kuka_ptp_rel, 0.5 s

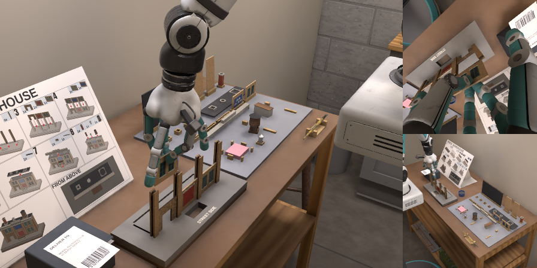R joints -40 27 116 -1 30 41, 444 324 199, 10 7 -99, 100 -1 10, 1, tips 0 -6 146, 89 -29 145, 6 8 148, -6 8 148, -89 -29 145. Torso joints 865. Base. Camera -16 952 690, 45 -74 -49, -84 -54 4

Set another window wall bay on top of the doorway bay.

PTP_REL {A1 0.11, A2 0.69, A3 0.10, A4 0.01, A5 -0.79, A6 -0.12}
GRIP(0.0)
